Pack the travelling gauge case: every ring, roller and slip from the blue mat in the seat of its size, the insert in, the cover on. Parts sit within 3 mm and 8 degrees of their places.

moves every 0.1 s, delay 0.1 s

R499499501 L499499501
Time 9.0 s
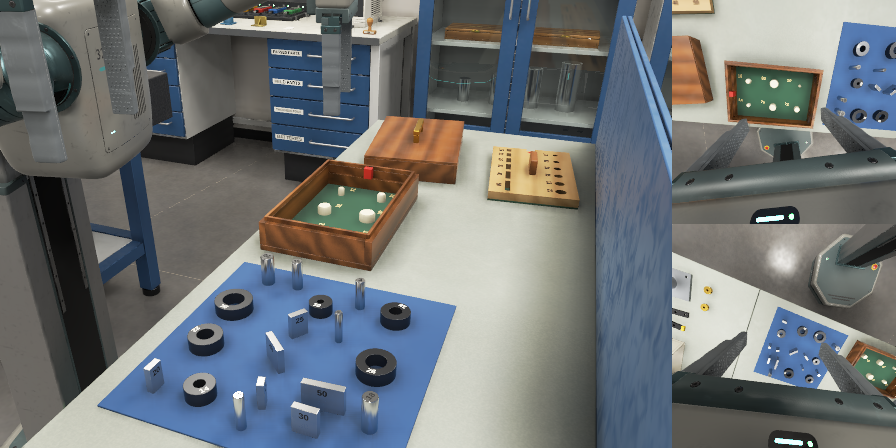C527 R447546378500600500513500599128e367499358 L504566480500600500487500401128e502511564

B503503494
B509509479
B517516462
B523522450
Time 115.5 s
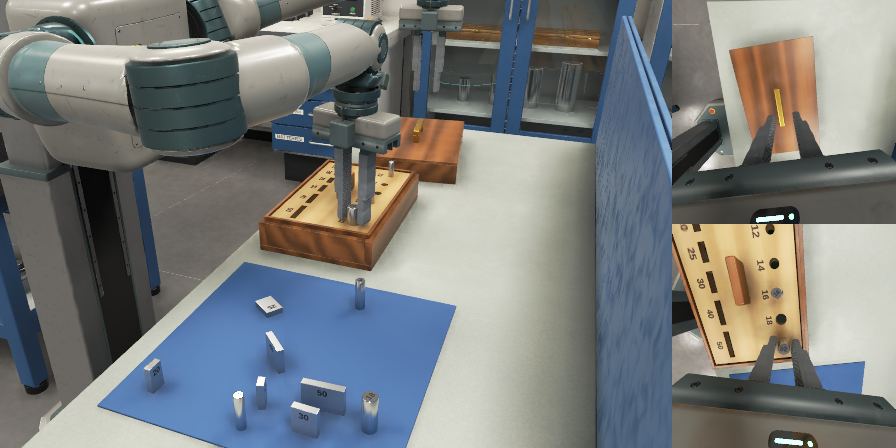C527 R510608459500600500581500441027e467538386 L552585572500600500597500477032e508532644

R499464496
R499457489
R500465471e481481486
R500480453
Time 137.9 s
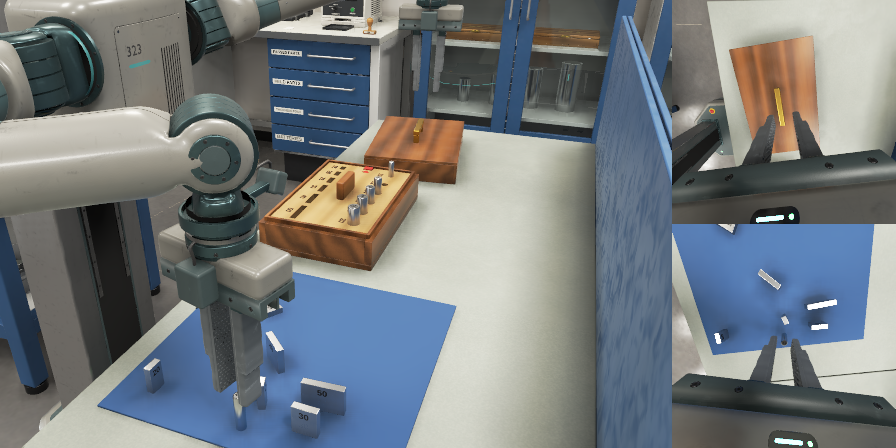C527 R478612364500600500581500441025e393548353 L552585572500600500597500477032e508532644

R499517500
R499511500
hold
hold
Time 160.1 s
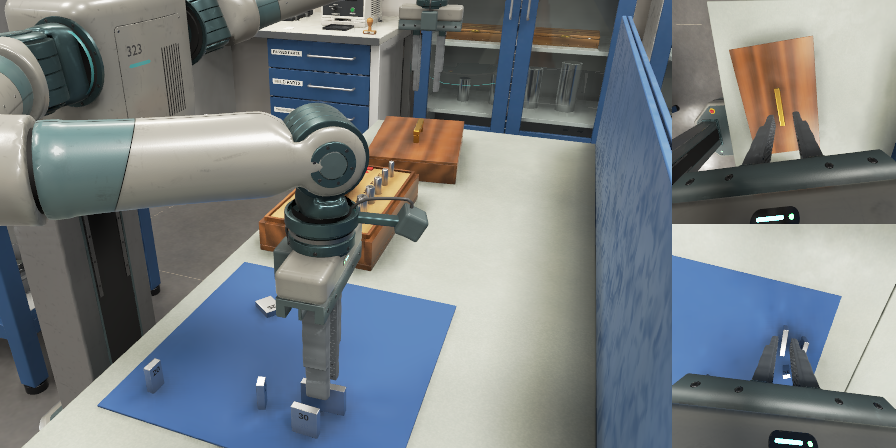C527 R500616371499600500471500404021e416545356 L552585572500600500597500477032e508532644

Re501502500
R499504500
R499500500
R499499500500500500479
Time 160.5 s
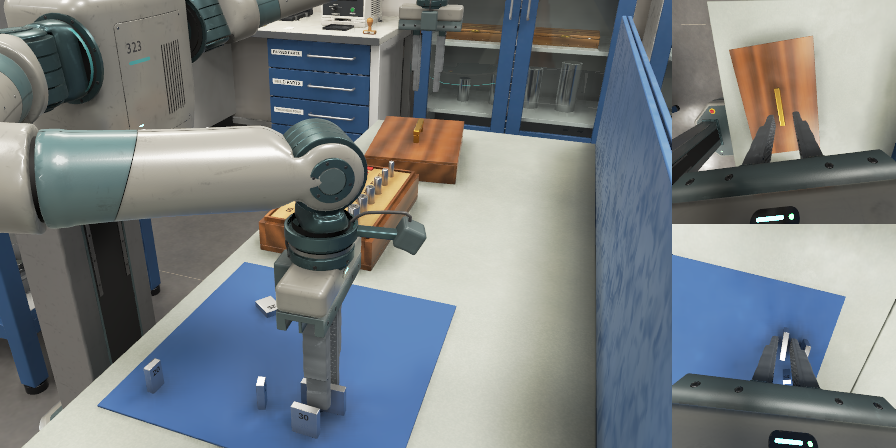C527 R500618371500600500471500404021e416546356 L552585572500600500597500477032e508531644

hold
hold
hold
R499497501
R499488501500499500500
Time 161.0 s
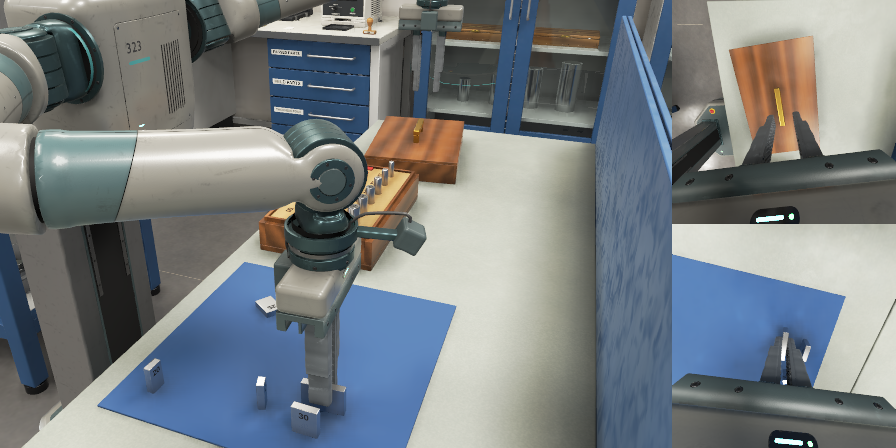C527 R500618371500600500471500404008e416546356 L552585572500600500597500477032e508531644

R499477504500497500500
R498468514500492500500
R496464528500487500500
R494469542500482500500
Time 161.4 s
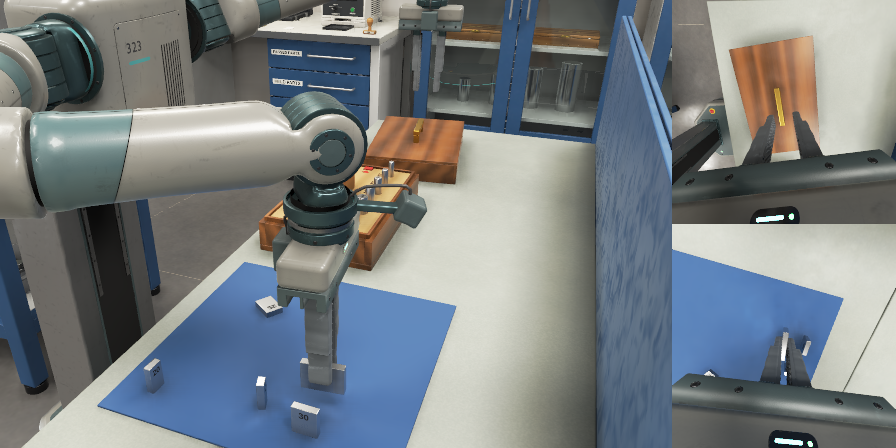C527 R499609375500600500479500402008e416543356 L552585572500600500597500477032e508531644

R493475552500479500500e512486505
R492483556500477501500
R492487557500477501500
R492489556501477500500
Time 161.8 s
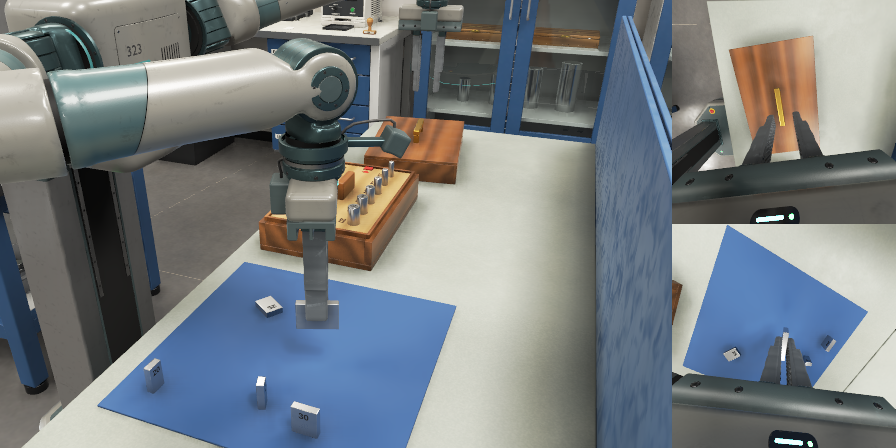C527 R497602396500600499509499400008e420539358 L552585572500600500597500477032e508532644

R492490554501477500500
R492491553501477500500
R492491552501476500500
R493491552501477500500e527491512
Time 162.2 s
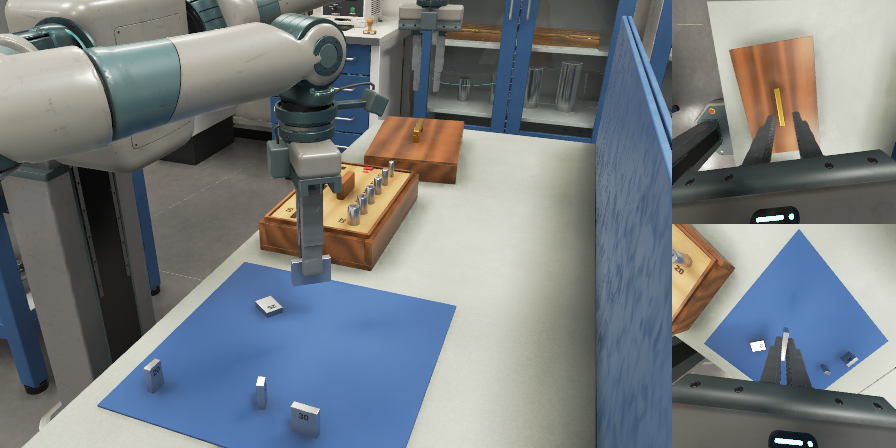C527 R495600412500600499533499405008e427537360 L552585572500600500597500477032e508532644

R493491552501477500500e529489514
R493491552500477501500
R492492552500477501500
R492491552500477500500
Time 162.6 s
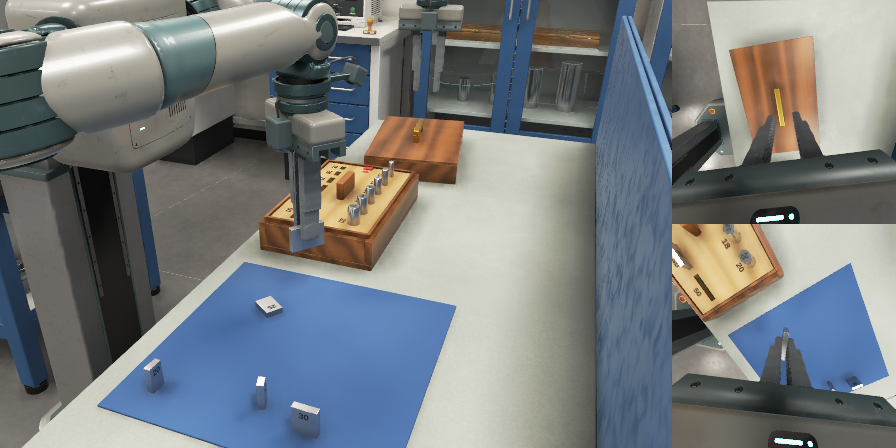C527 R492597430500600499558499418008e438533366 L552585572500600500597500477032e508532644

R492491552501477500500
R492491554501477500500
R491492556501477500500e539490529
R492494558500477500500e542490533
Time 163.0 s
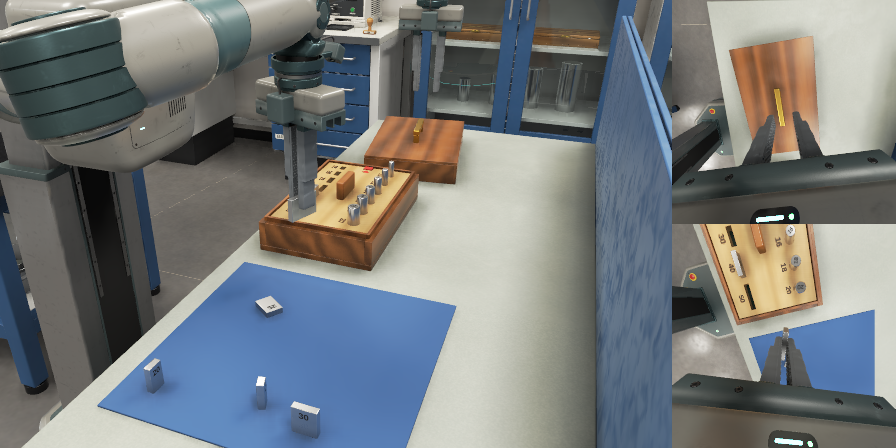C527 R490594449500600500578500438008e451530374 L552585572500600500597500477032e508532644

R492498558500477500500e542492535
R492509551501479500500
R493520540501483500500
R495525523501489500500
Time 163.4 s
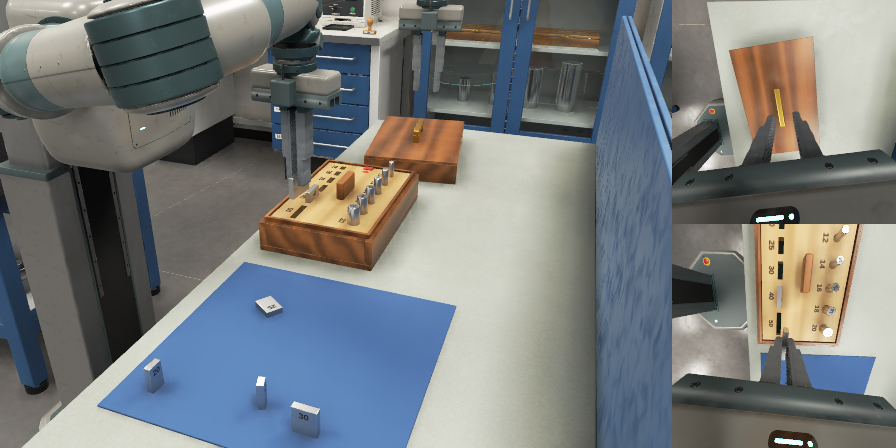C527 R488598468500600499592499461008e464529386 L552585573500600500597500477032e508532644

R497524510
R498516502501498500500
hold
hold
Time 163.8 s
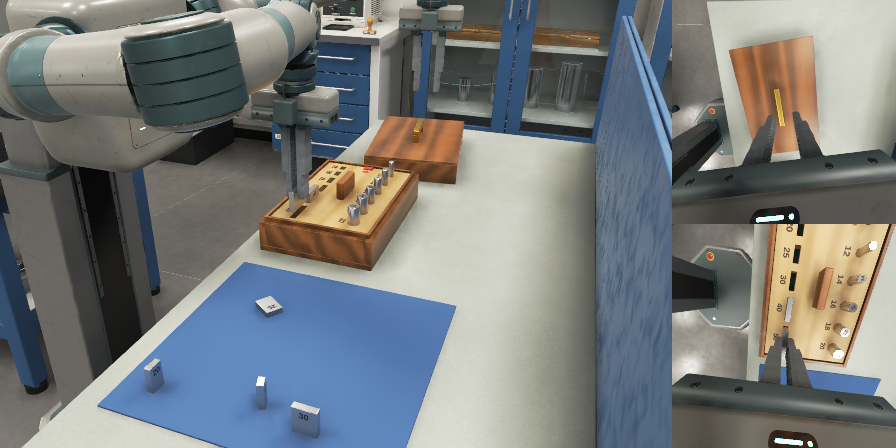C527 R487603470500600500593500464008e467534387 L552585572500600500597500477032e508532644

hold
hold
R499501499
R499503499
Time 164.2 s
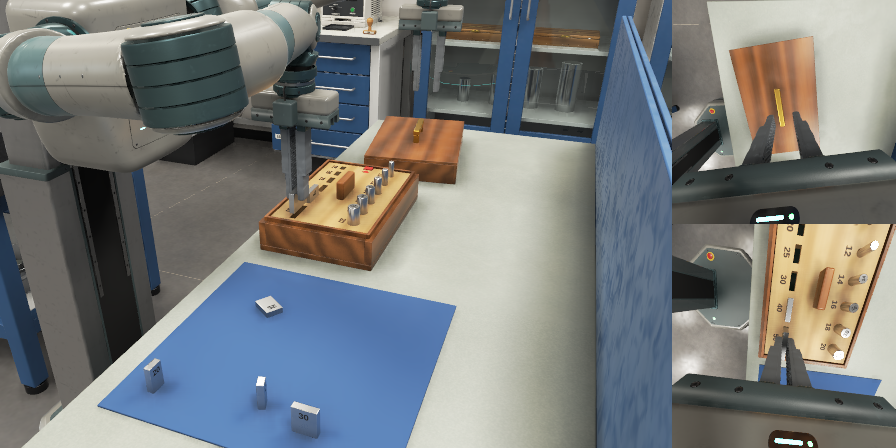C527 R487604470500600500593500464008e467534387 L552585573500600500597500477032e508532644

R499504499
R499504500
R499505500
R499505500
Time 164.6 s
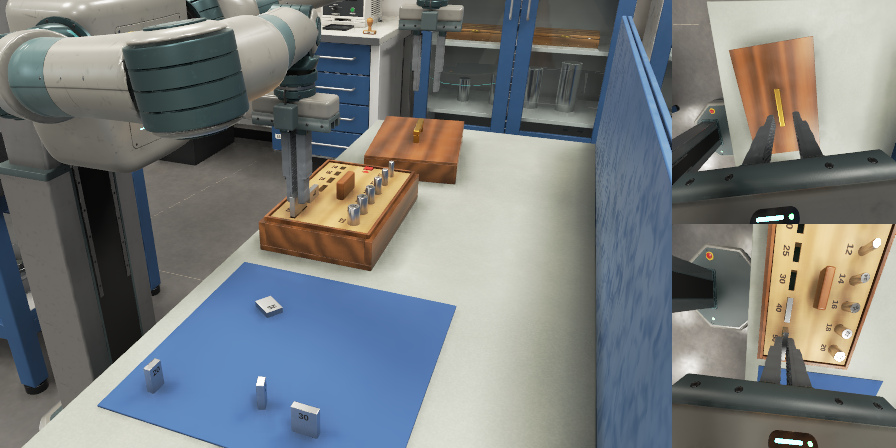C527 R487605470500600500593500464008e467535387 L552585572500600500597500477032e508532644

R499505499
R499505500
R499505500
R498504500
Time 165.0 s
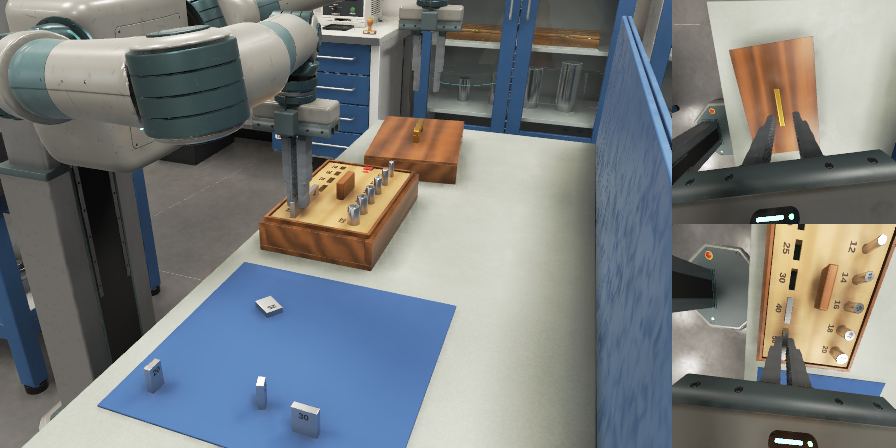C527 R487607470500600500593500464008e467537387 L552585572500600500597500477032e508532644

R498504500
R499504500
R499503500
hold
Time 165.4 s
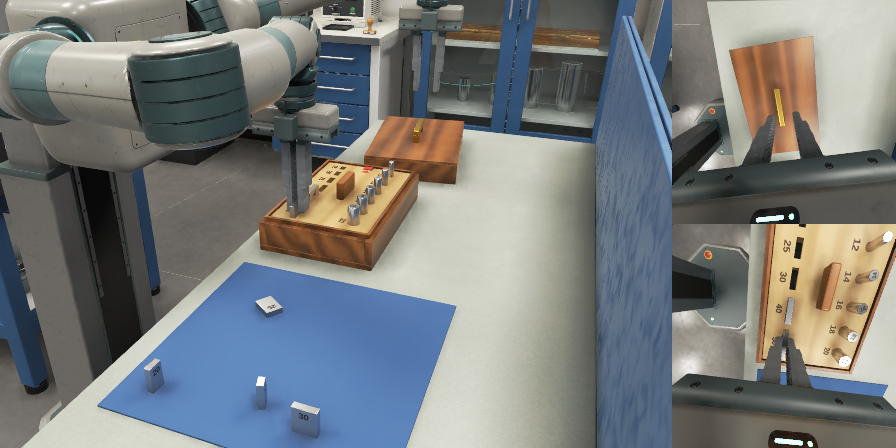C527 R487609470500600500593500464008e468538387 L552585572500600500597500477032e508532644

hold
R499500500500500500510
R499500500500500500508
hold
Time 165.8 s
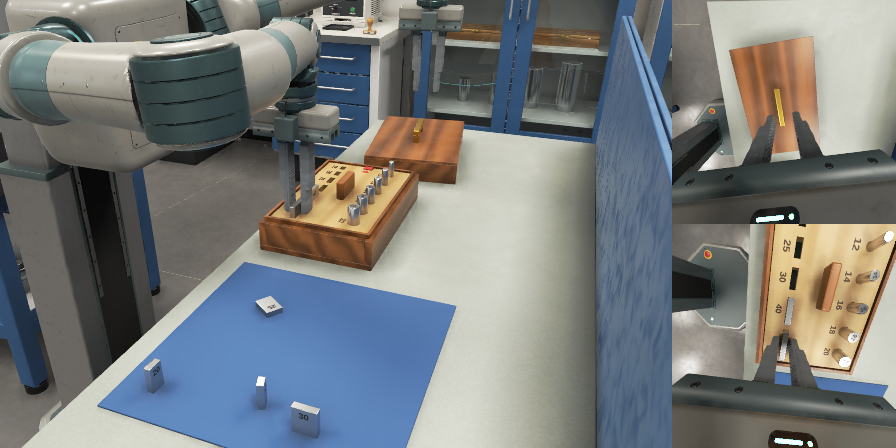C527 R487609470500600500593500464016e468538388 L552585572500600500597500477032e508532644

hold
R498498499
R498489499
R499478498
R499466493500499500500e491478495
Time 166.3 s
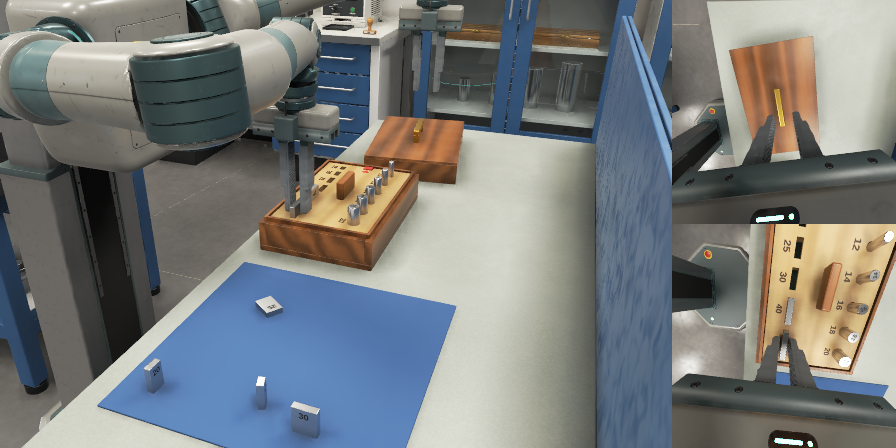C527 R487607470500600500593500464016e467536387 L552585572500600500597500477032e508532644

R498461485500498500505e484475490
R497467468500497500500e471483476
R496478452500496500500e460496465
R495491440500495500500e452507459
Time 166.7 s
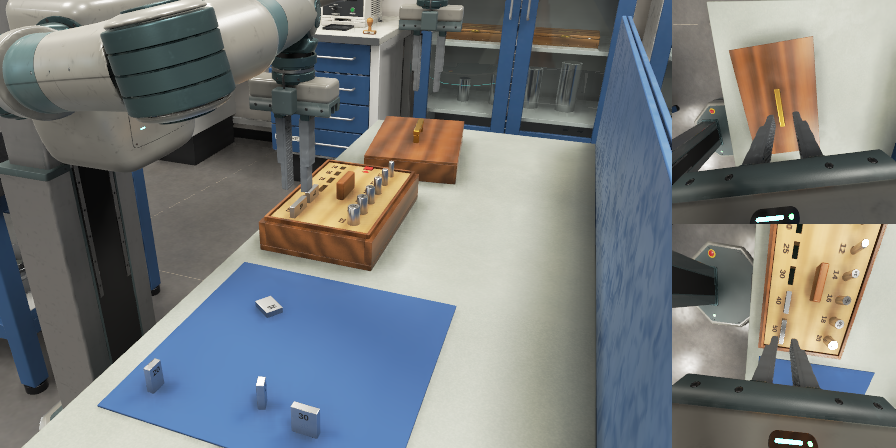C527 R487595461500600500594500467021e459530380 L552585573500600500597500477032e508532644

R495499436500494500500e449514459
R495504435500494500500e448515463
R495505436499494500500
R495505436499494500500
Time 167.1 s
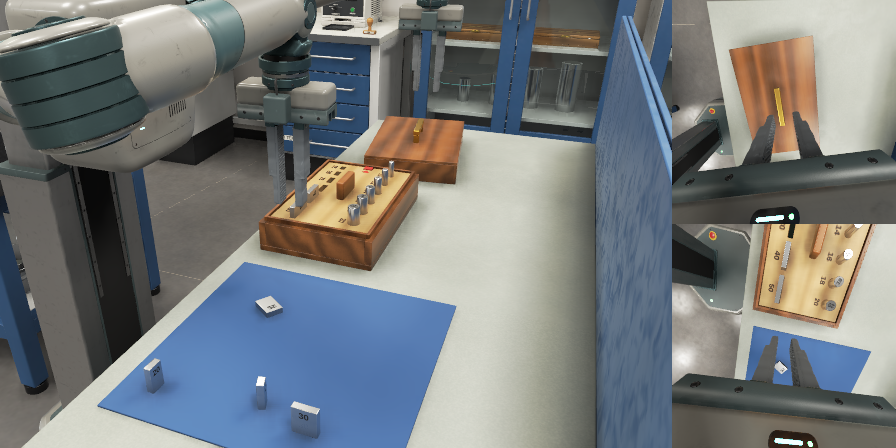C527 R486595441500600501596500473021e440534367 L552585572500600500597500477032e508532644

R495505436499494500500
R495506435499494500500
R496506435499494500500
R495506436499494500500e457509486
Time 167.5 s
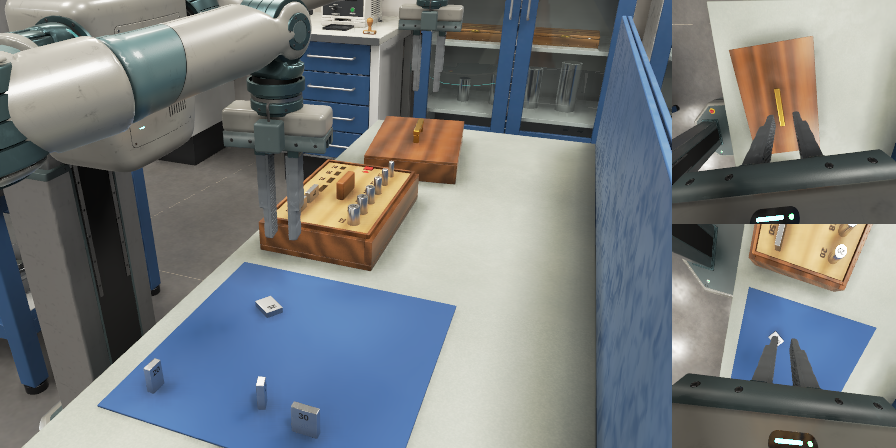C527 R485597419500600501598500480021e423540358 L552585572500600500597500477032e508532644

R495505436499494500500
R495505437499494500500
R495506437499494500500
R496509437499494500500
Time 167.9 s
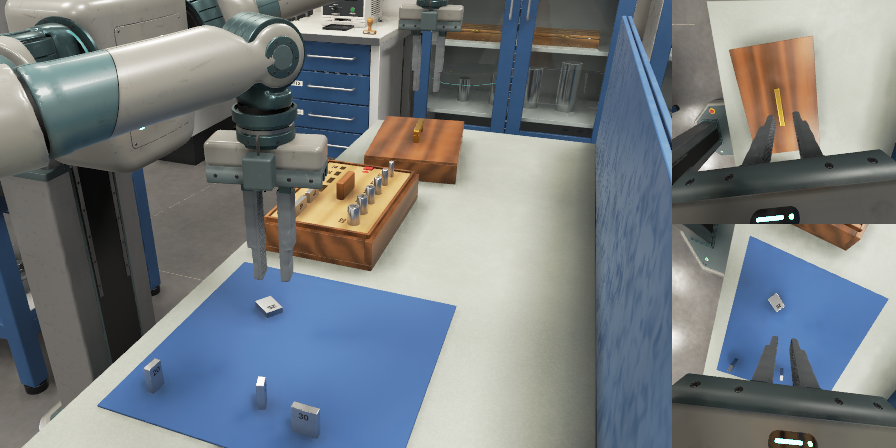C527 R484600396500600501599500488021e409543355 L552585572500600500597500477032e508532644

R496513440499495499500
R496519449499496499500
R497525461499496499500
R498526476
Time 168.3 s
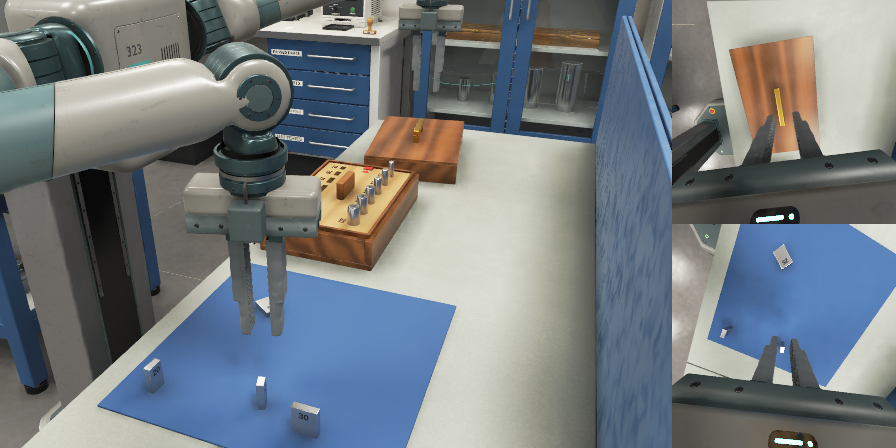C527 R483605377500600501600500494021e400547353 L552585572500600500597500477032e508532644

R499523489e499505500
R499515497
hold
R499501501500500500500
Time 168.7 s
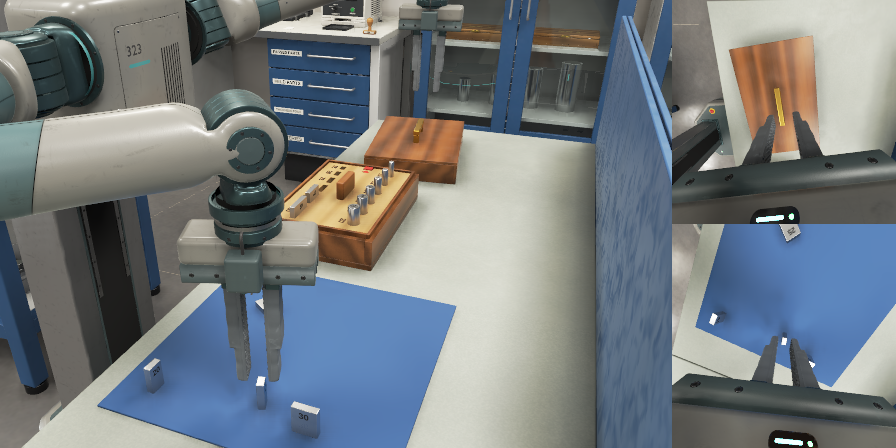C527 R483613372500600500600500496021e399548353 L552585572500600500597500477032e508532644

hold
hold
R499499500
hold
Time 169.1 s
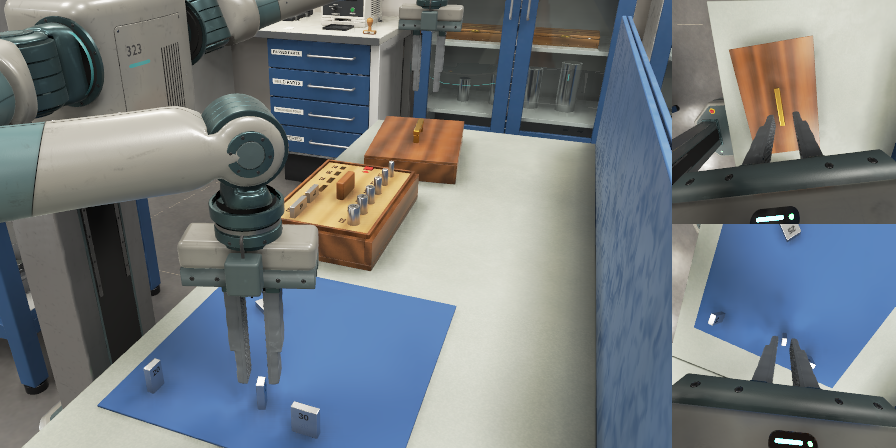C527 R482613372500600500600500496021e399548353 L552585572500600500597500477032e508532644

R499502500
R499509501
R499513501
R499514500
R500510500
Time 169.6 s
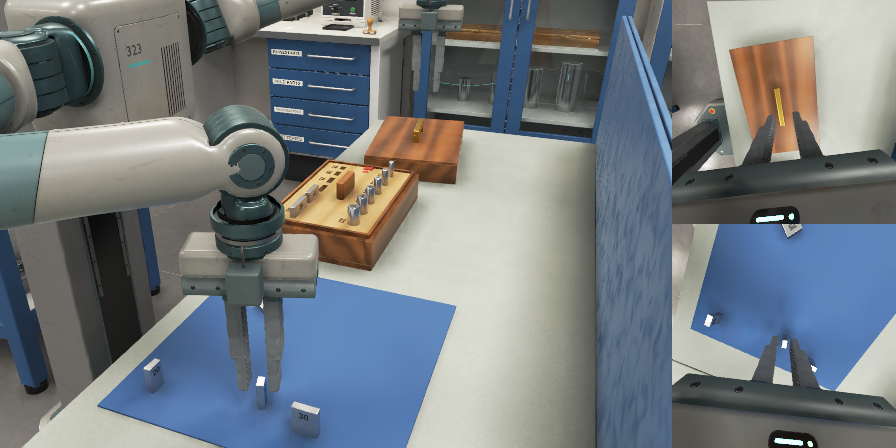C527 R482617372500600500600500496021e399549353 L552585572500600500597500477032e508532644

R499506500
hold
hold
R499499501500500500479
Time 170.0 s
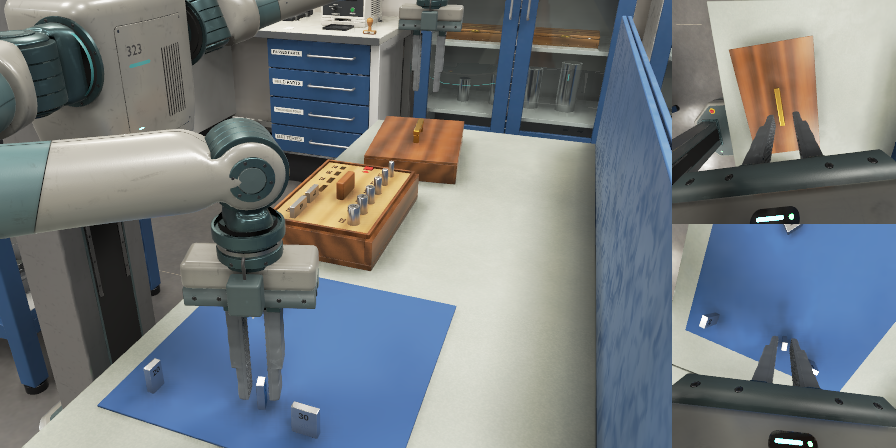C527 R482618372500600500600500496021e399550353 L552585572500600500597500477032e508532644

hold
hold
hold
R500493501
R500483501
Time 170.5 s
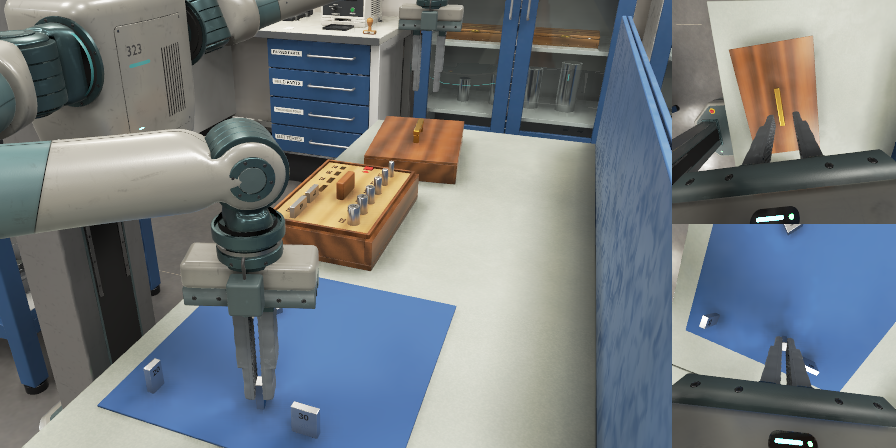C527 R482618372500600500600500496008e399550353 L552585572500600500597500477032e508532644

R501472508
R503466520500501500500
R505468537500502500500
R508473551500503500500e527487504
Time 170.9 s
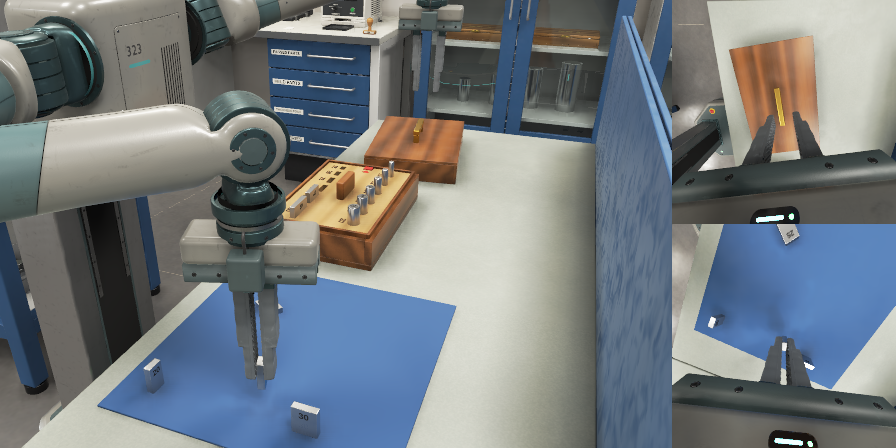C527 R483609376500600500600500495008e402547353 L552585572500600500597500477032e508532644

R509481560500504500500e534487506
R509486564500504500500
R509490565500504500500
R509492565501504500500
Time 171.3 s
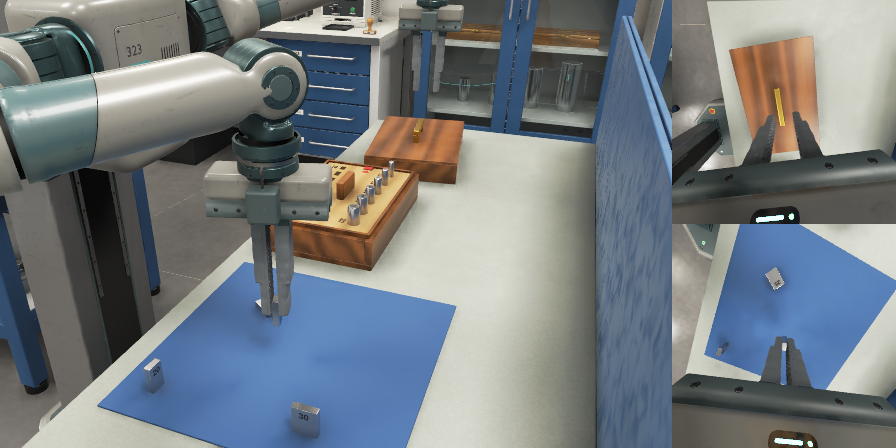C527 R487603399500600499599500490008e414543356 L552585572500600500597500477032e508532644

R509492565501504500500
R509492566501504500500e550490518
R509491566501504500500e552487522
R510491566501504500500e554487526
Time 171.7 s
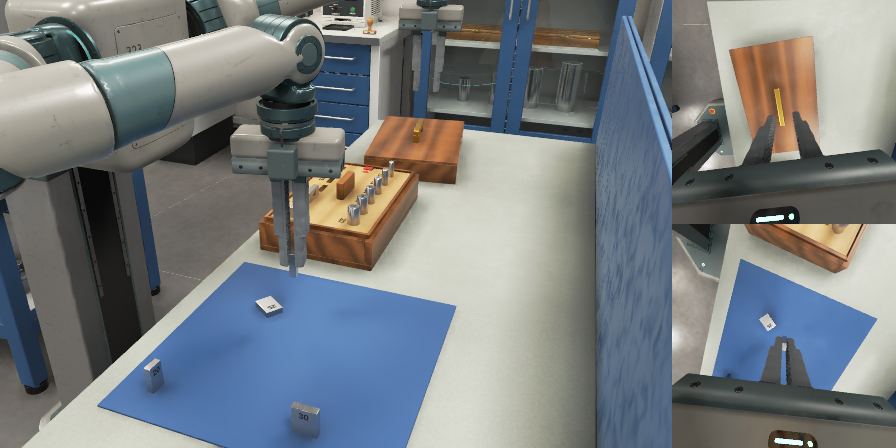C527 R491600422500600499599500485008e431539362 L552585572500600500597500477032e508532644

R510491566501504500500e554488529
R509492565501504500500e554489533
R509492565500504500500e553487536
R509492565501504500500
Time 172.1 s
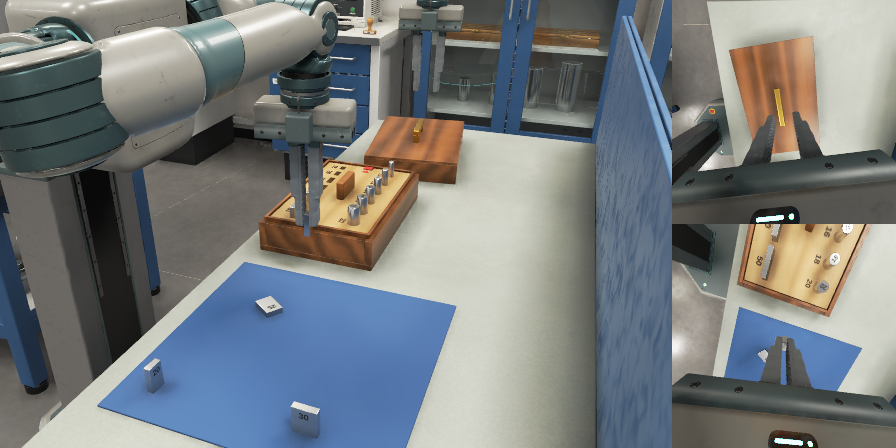C527 R494598442500600500598500480008e450535373 L552585572500600500597500477032e508532644

R510492565501504500500
R510492565501504500500
R509491565500504499500
R509491565500505499500
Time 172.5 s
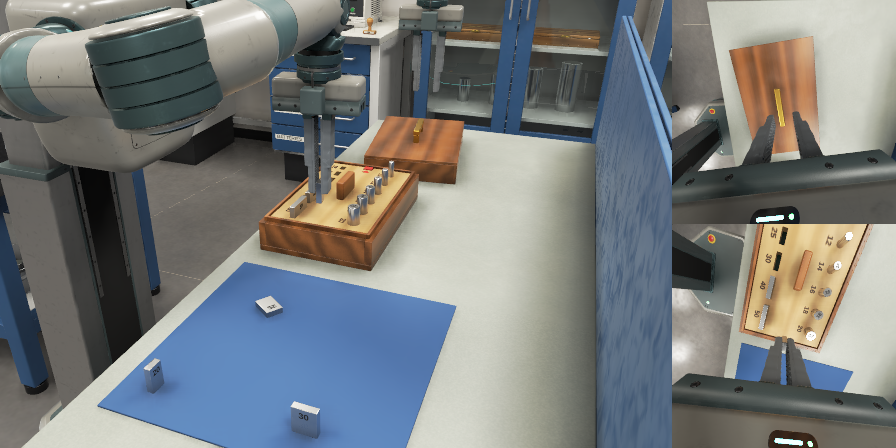C527 R498595465499600500597500476008e468530389 L552585572500600500597500477032e508532644

R509491565501504499500e539488554
R509492564501504500500e535488555
R509492564501504500500
R509493565501504499500
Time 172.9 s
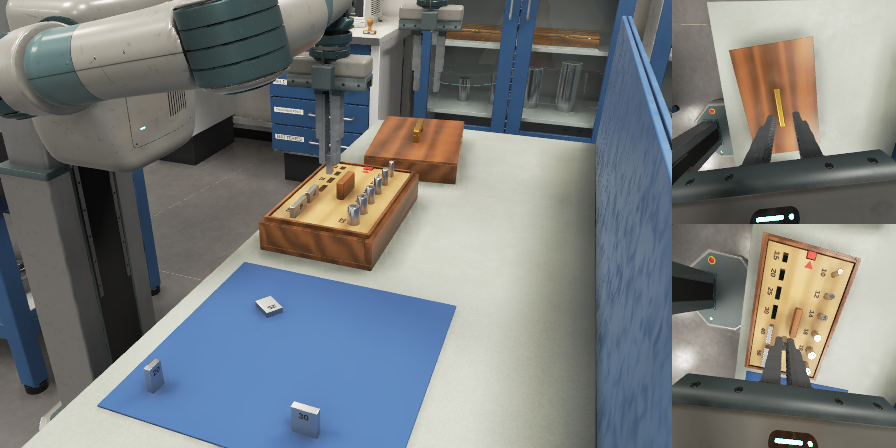C527 R502592491499600499595500470008e481526409 L552585572500600500597500477032e508532644

R509495565501504499500
R509500564501503499500
R508510555500503499500
R505523540
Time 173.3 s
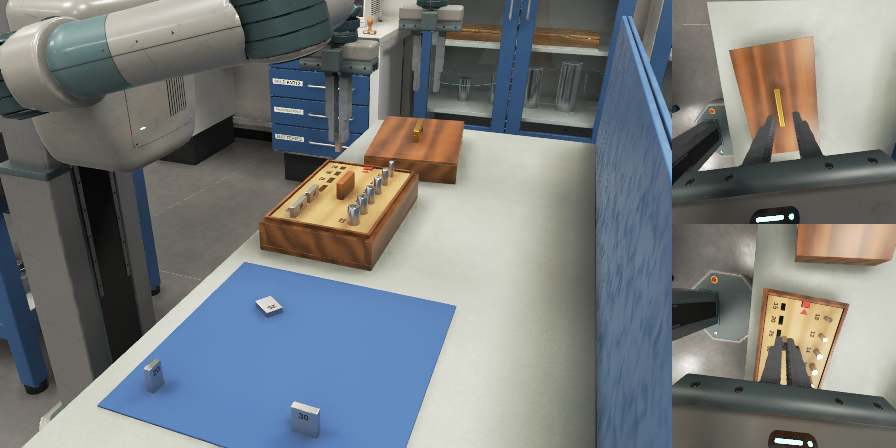C527 R505591511500600500594500466008e489524430 L552585573500600500597500477032e508532644

R503530524501502499500
R501529510
R499521502
R498511500
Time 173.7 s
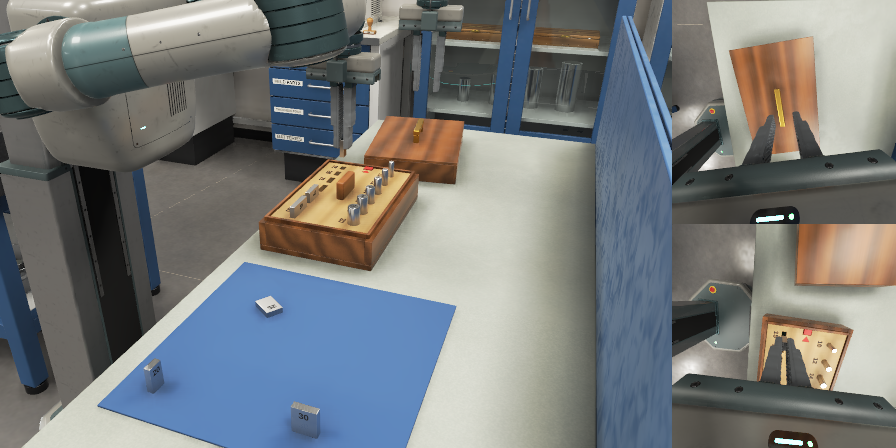C527 R506601519500600500593500464008e492530435 L552585572500600500597500477032e508532644

R498504500500500500500
hold
hold
hold
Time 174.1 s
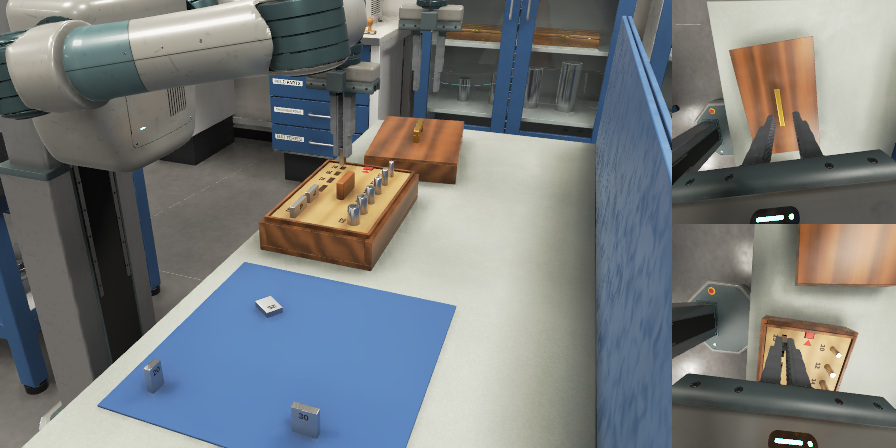C527 R506603519500600500593500464008e492531435 L552585572500600500597500477032e508532644

R499499499
hold
R499499499
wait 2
R499500499
R499502499
R499504499
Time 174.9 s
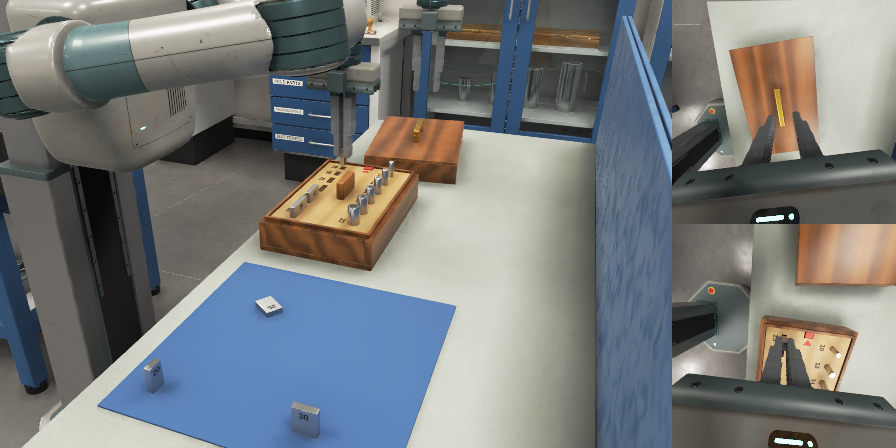C527 R506604519500600500593500464008e492531435 L552585572500600500597500477032e508532644

R499505499
R498504499
R498504500
R498504500
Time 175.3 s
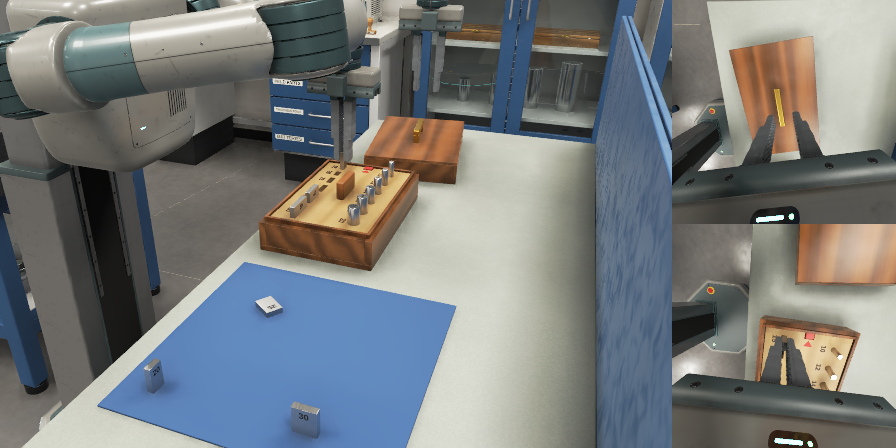C527 R506605519500600500593500464008e492532435 L552585572500600500597500477032e508532644

R499505500
R499505499
R499505499
R499505499
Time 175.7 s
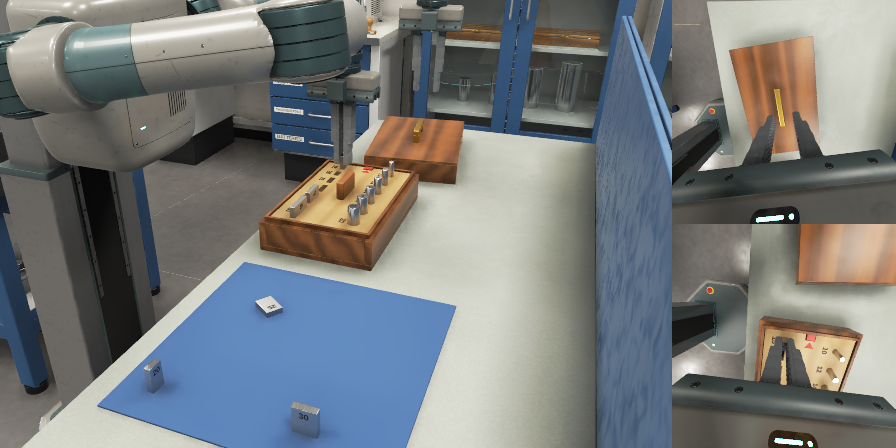C527 R506608519500600500593500464008e493534435 L552585572500600500597500477032e508532644

R499505500
R499504500
hold
hold
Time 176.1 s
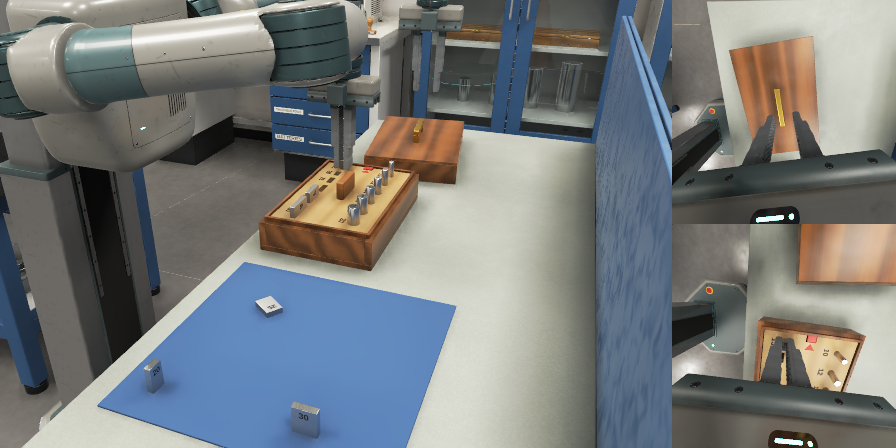C527 R506609519500600500593500464008e493535435 L552585572500600500597500477032e508532644

hold
hold
R498500499500500500510
R498500499500500500508
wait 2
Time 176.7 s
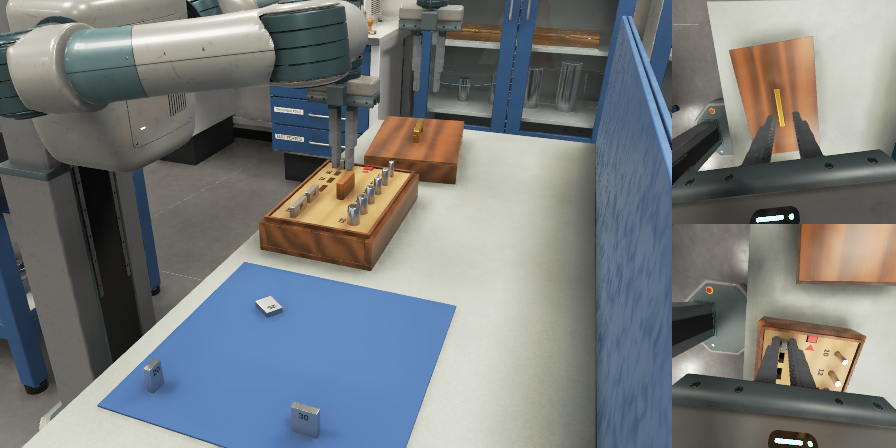C527 R506609519500600500593500464016e493535435 L552585572500600500597500477032e508532644

R499493500
R499482500
R497471495
R494462487
